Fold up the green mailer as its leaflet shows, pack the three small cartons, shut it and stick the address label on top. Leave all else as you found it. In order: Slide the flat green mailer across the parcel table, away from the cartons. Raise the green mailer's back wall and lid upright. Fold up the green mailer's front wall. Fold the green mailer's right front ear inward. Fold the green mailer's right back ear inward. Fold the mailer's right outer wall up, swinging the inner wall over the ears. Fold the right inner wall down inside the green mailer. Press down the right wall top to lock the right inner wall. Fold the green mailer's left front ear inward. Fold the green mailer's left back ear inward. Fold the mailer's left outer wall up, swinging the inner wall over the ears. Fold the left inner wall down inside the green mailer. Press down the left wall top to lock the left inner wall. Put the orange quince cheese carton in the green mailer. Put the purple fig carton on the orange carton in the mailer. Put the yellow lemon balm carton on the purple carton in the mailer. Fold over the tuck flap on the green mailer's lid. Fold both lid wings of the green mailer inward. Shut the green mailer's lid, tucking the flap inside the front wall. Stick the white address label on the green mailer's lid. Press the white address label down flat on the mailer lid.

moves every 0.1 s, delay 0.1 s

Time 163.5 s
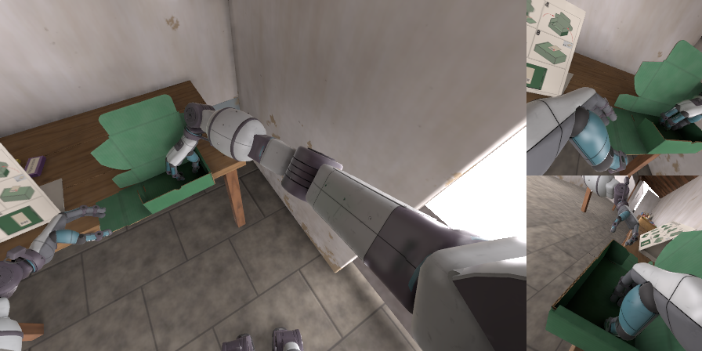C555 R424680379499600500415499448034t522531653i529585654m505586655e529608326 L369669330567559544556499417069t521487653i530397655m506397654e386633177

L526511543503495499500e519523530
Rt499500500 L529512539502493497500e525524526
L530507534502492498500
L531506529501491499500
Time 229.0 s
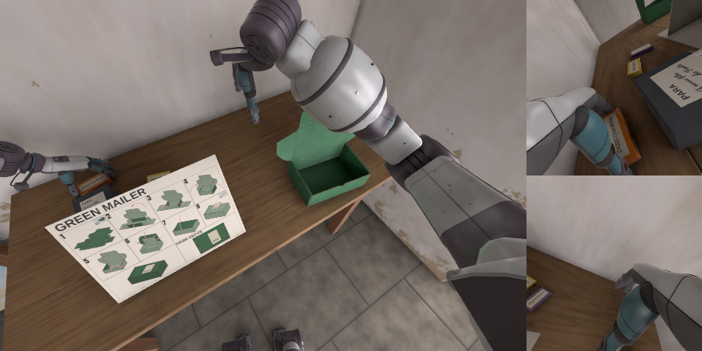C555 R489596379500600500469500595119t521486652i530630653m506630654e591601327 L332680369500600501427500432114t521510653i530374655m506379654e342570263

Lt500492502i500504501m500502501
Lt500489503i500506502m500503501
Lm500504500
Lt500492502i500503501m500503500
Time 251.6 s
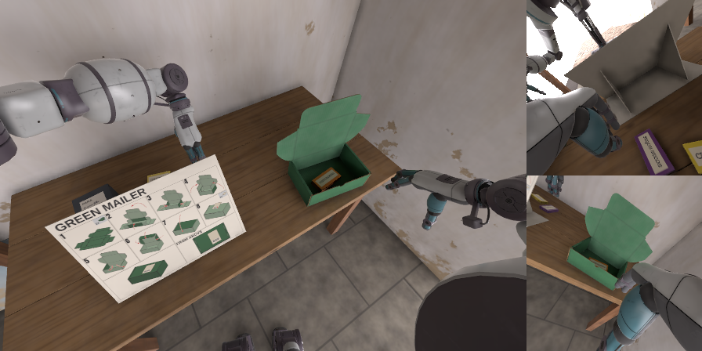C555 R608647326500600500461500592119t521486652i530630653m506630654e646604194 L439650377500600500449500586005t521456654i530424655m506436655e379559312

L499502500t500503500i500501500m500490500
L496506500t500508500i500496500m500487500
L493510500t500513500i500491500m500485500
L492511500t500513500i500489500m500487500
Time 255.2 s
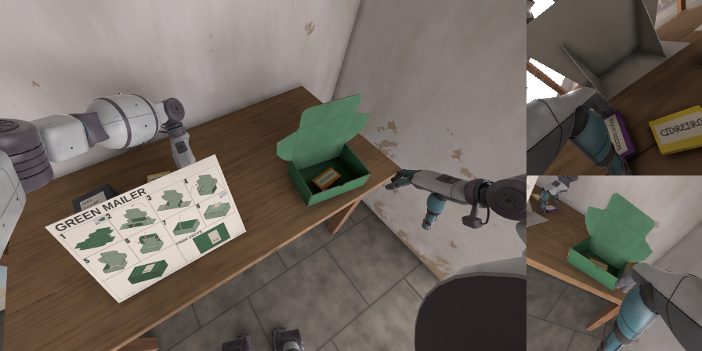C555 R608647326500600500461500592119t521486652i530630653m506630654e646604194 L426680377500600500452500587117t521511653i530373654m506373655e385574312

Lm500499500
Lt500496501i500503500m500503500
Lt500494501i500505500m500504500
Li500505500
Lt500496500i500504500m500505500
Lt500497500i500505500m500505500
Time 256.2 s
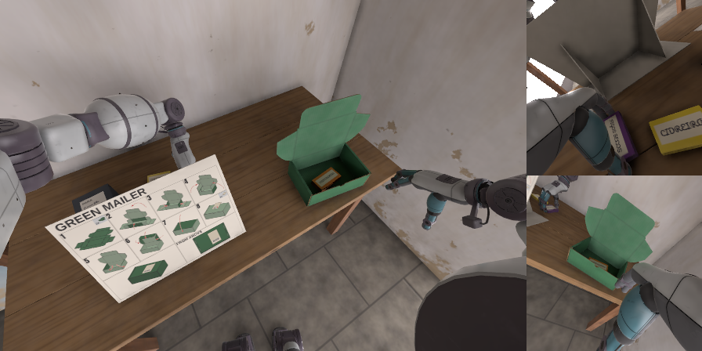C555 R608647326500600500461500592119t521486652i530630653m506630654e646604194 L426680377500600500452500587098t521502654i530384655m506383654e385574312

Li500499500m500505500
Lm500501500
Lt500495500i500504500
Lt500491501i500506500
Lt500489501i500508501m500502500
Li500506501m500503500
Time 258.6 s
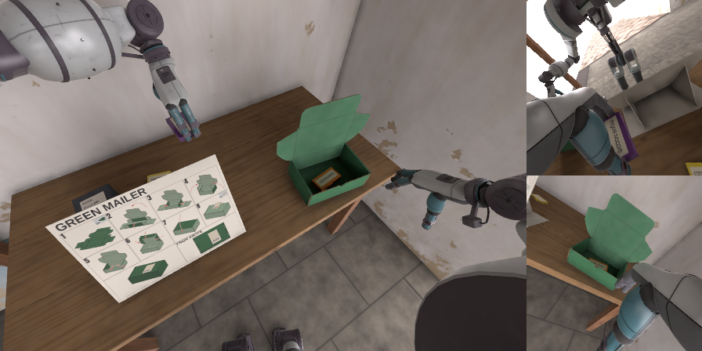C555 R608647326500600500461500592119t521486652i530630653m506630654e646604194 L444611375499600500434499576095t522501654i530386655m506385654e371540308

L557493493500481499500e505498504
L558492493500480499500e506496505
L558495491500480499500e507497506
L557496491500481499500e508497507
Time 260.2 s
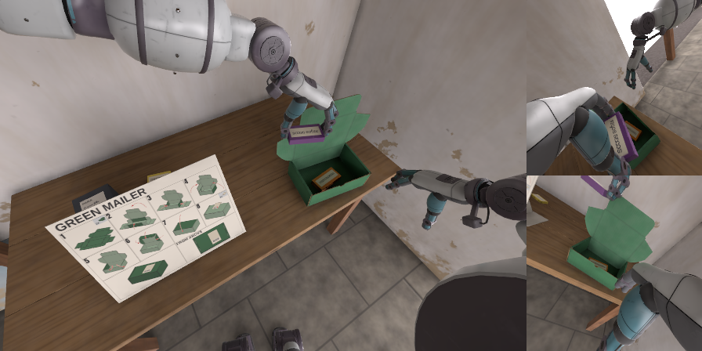C555 R608647326500600500461500592119t521486652i530630653m506630654e646604194 L534607364499600499403499478095t521501654i530386655m506385654e409513327

L548505511501480500500e552481511
L546509513501480500500e545504512
L545517513501480499500e541521514
L539528513502482499500e539526513
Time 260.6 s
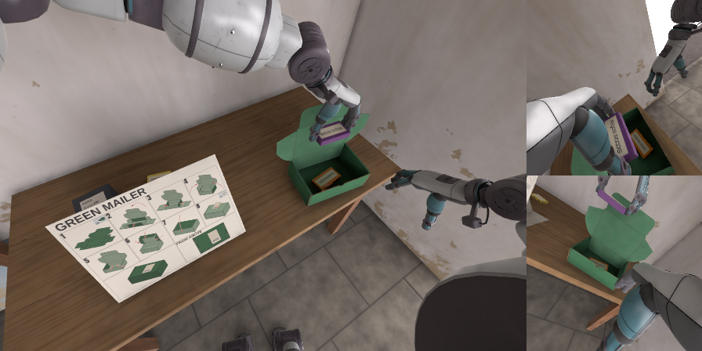C555 R608647326500600500461500592119t521486652i530630653m506630654e646604194 L553611369499600498413499451095t521501654i530386655m506385654e428512332

L532541511502486500500e537532512
L520551506502491500500e527537509
L510555504e516540506
L502558501e507546505
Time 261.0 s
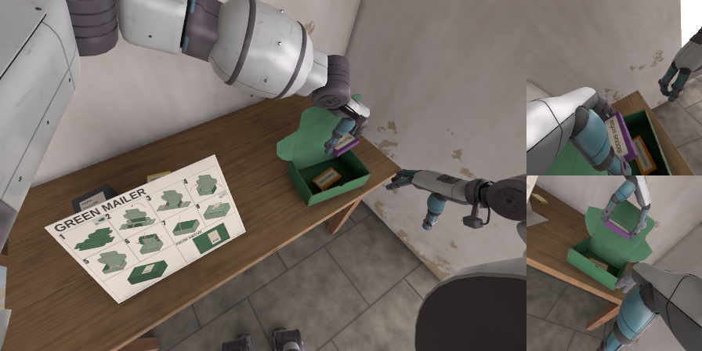C555 R608647326500600500461500592119t521486652i530630653m506630654e646604194 L562629372499600499421499439095t521501654i530386655m506385654e439525335

L500559500t501491501e499561503
L499558500e497562500
L500553501e501550498
L501533500e503528498
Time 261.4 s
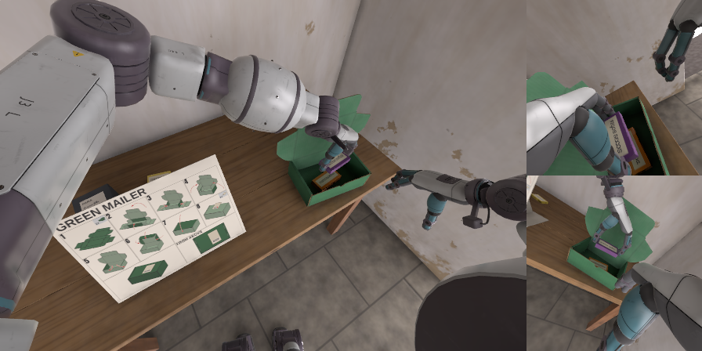C555 R608647326500600500461500592119t521486652i530630653m506630654e647604193 L562654372500600499420499439095t521501654i530386655m506385654e441547336

L501514499e501512499
Le499501500
hold
L499503499
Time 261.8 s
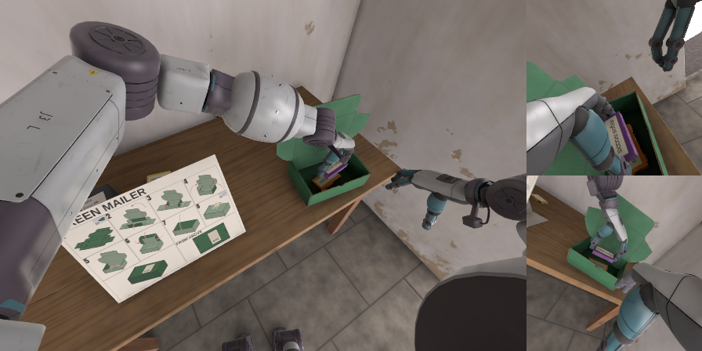C555 R608647326500600500461500592119t521486652i530630653m506630654e646604194 L562656371500600500420500440095t521501654i530386655m506385654e441550336

L500514501
L500529500e505521497
L500538499e507528496
L500535500e505527496
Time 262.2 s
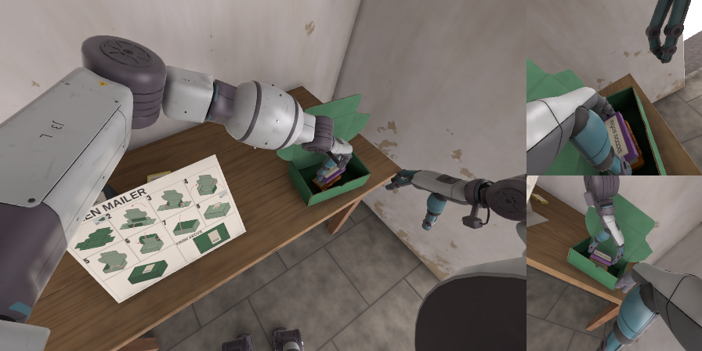C555 R608647326500600500461500592119t521486652i530630653m506630654e646604194 L562665372499600500420499440095t521501654i530386655m506385654e442557335

L500528500e503525496
L500519499e499522496
L500507501
hold
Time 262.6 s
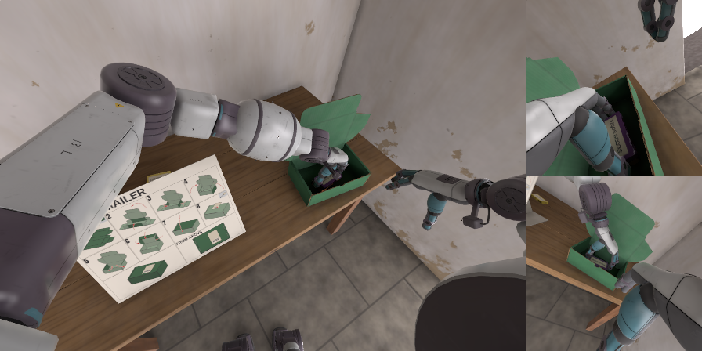C555 R608647326500600500461500592119t521486652i530630653m506630654e647604194 L562674372500600500420500440095t521501654i530386655m506385654e443565333

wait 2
Lt501494501i499504500m500502500
L500500500t500498500i500501500m500501500
Lt500501500i500499500m500499500
L500497500
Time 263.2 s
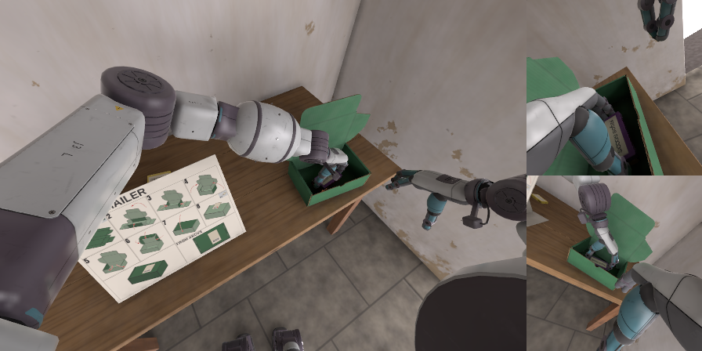C555 R608647326500600500461500592119t521486652i530630653m506630654e646604194 L562674372500600500420500440097t521502653i530385655m506385654e443566333

L500484500i500499500m500499500
L500468500t500501500i500499500m500499500
L497455500500501500500t500503500i500497500m500496500e491465505
L492452498499502500500t500507499i500492500m500491500e487459505
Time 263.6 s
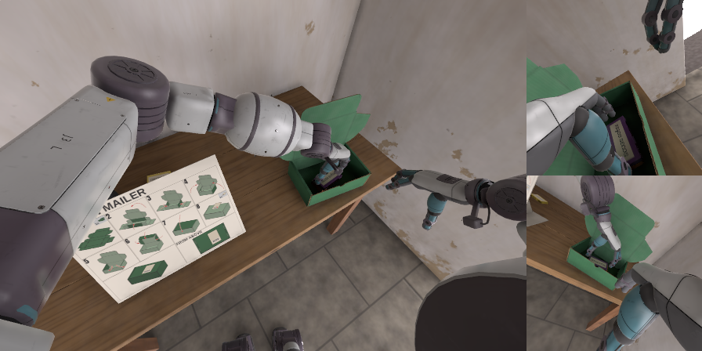C555 R608647326500600500461500592119t521486652i530630653m506630654e646604194 L562663371500600500420500440100t521504653i530383655m506383654e440558334

L483451496499506500500t500508499i500494501m500489500e479454503
L473455493499511500500t500505499i500494500e471452501
L463458492500515500500i500496499e460460496
L458462490499517500500i500497499m500499500e453470492
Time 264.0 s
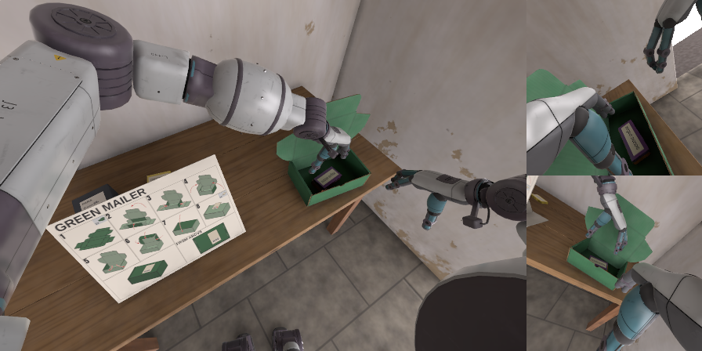C555 R608647326500600500461500592119t521486652i530630653m506630654e646604194 L550642369500600501411500454117t521511652i530375655m506373654e428540335

L455465489499518500500
L454466489499518500500
L453468489499518500500
L452470490498519500500
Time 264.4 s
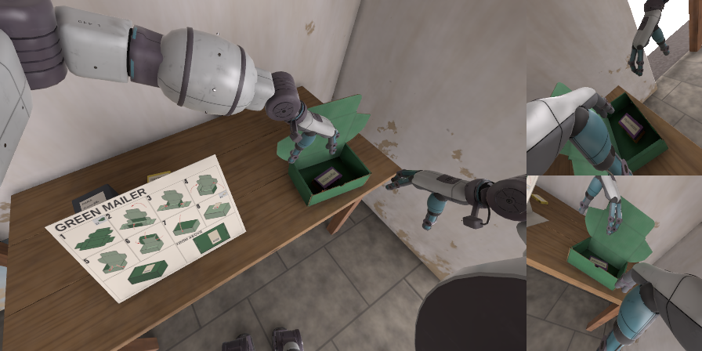C555 R608647326500600500461500592119t521486652i530630653m506630654e646604194 L532628364500600502403501477118t521511652i530373654m506372654e409531329

L450474493498520500500
L447477497498520500500e453515478
L445482500499519501500
L445486503499519501500
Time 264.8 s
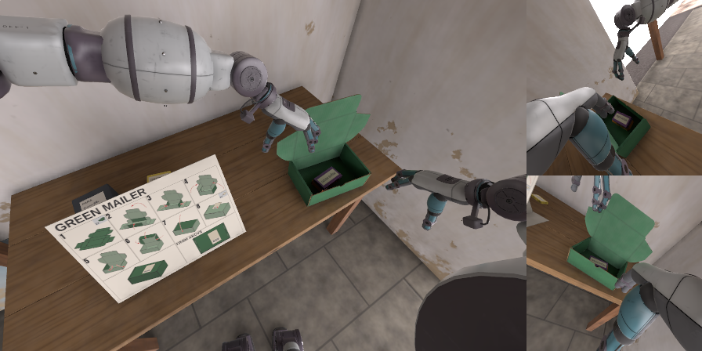C555 R608647326500600500461500592119t521486652i530630653m506630654e646604194 L513620363500600501400500501118t521511652i530373654m506372654e389535321

L444493506498519500500e469519481
L444498510498519500500e475516484
L444503514499518501500e481514486
L445508516499517501500e486514489
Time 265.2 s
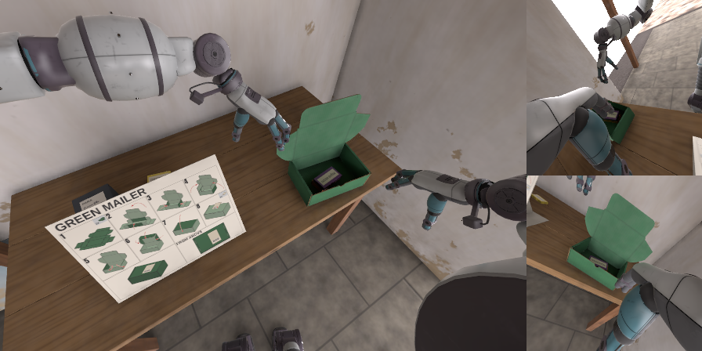C555 R608647326500600500461500592119t521486652i530630653m506630654e646604194 L491618366501600501404500527118t521511652i530373654m506372654e378542313

L445512518499516501500e490512492
L446514518499516501500e494511495
L446517517500516501500e496511496
L447518517500516501500e498510497
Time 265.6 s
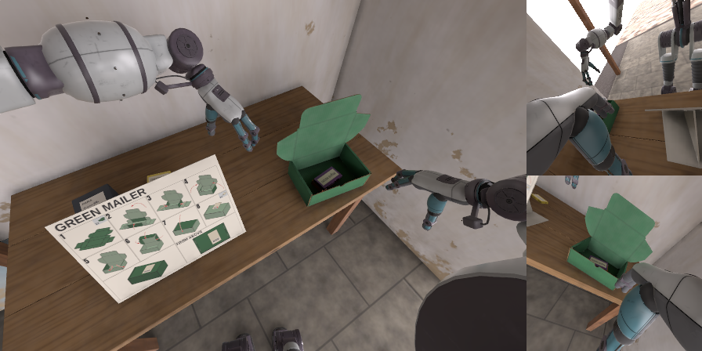C555 R608647326500600500461500592119t521486652i530630653m506630654e646604194 L469623373501600500412500548118t521511652i530373654m506372654e374547310

L447520515500516501500e499509498
L446521512499517501500e500509499
L445521509500517501500e500508499
L446522506500517501500e500507498
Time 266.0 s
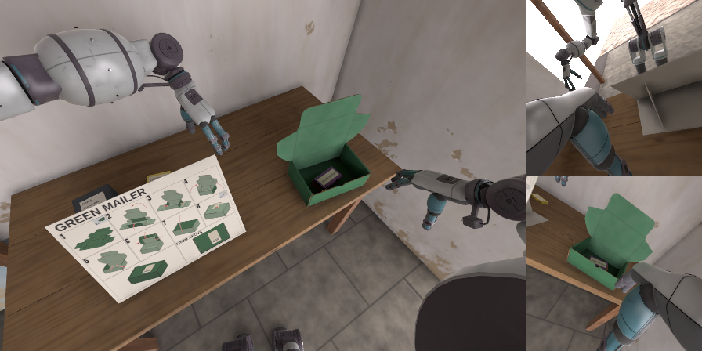C555 R608647326500600500461500592119t521486652i530630653m506630654e646604193 L447631378501600500426501567118t521511652i530373654m506372654e373551309

L446523503500517501500e499507498
L446525500500517502500e499508498
L447527498500517502500e497506498
L447526496500518501500e498501498
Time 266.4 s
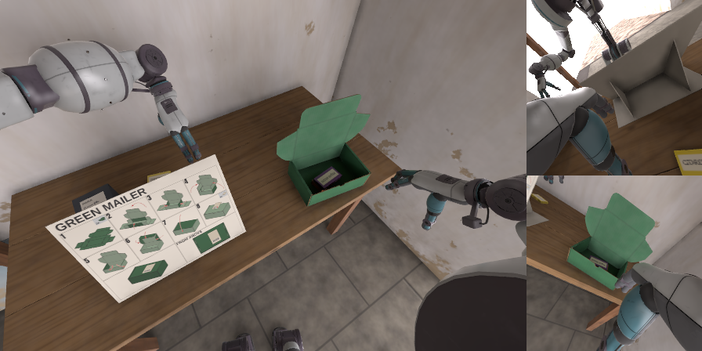C555 R608647326500600500461500592119t521486652i530630653m506630654e646604194 L426640378501600500444500583118t521511652i530373654m506372654e372554308

L447528494500518501500e497503498
L449526494500518501500e497505497
L454528494500516502500e498509497
L461528495500513502500e500510498
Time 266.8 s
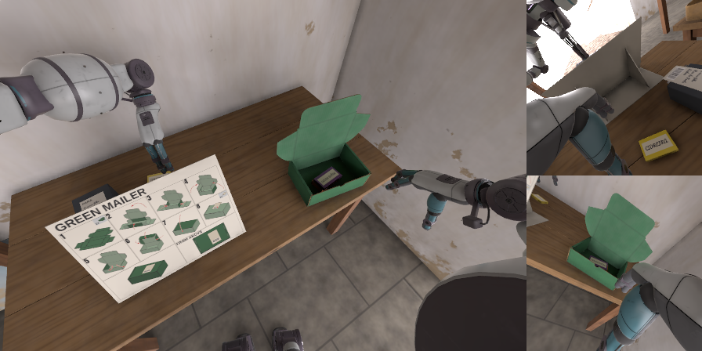C555 R608647326500600500461500592119t521486652i530630653m506630654e646604194 L404652376501600500467500595118t521511652i530373654m506372654e371556306

L475518497500508501500e501506499
hold
L498502499
hold
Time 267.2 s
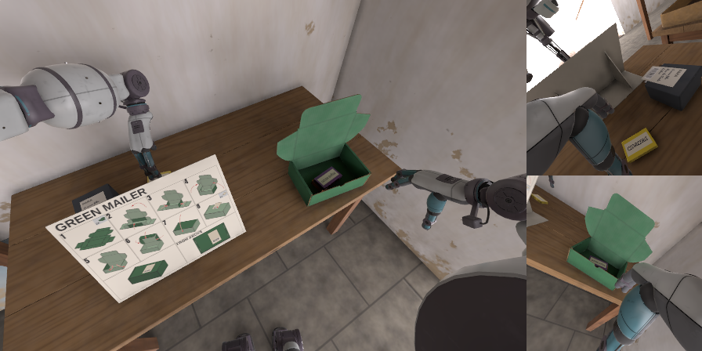C555 R608647326500600500461500592119t521486652i530630653m506630654e646604194 L400655375501600500472500596118t521511652i530373654m506372654e371557306

hold
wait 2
L499501500
hold
hold
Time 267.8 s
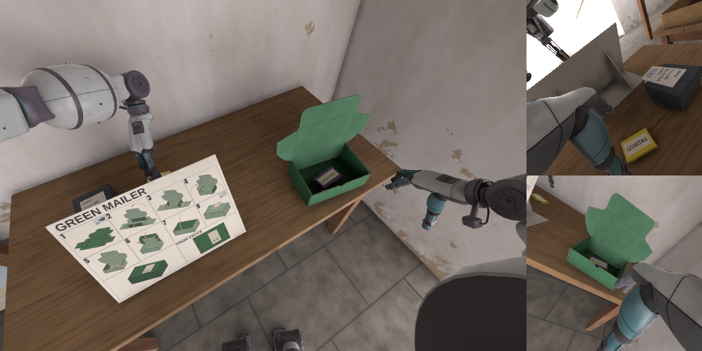C555 R608647326500600500461500592119t521486652i530630653m506630654e646604194 L399655375500600500472500596118t521511652i530373654m506372654e371558306

hold
L495513500t500493501i500504500m500504500
L490526500t500490501i500508500m500507500
L489534499t500487501i500510500m500510500
L491531501t500488500i500510500m500511500e507515503
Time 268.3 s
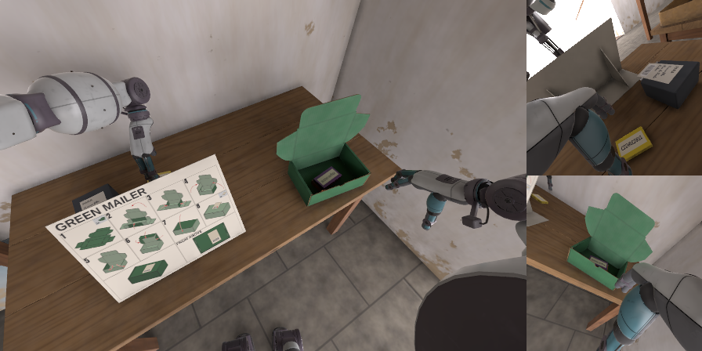C555 R608647326500600500461500592119t521486652i530630653m506630654e646604194 L396664375500600499472501596101t521502653i530381655m506379654e373563306

L493528500501499501500t500489500i500510500m500511500e508513503
L496527499t500490500i500511500m500511500e508513503
L499522500t500490500i500511500m500511500
L500521499500500500500t500496500i500505500m500510500
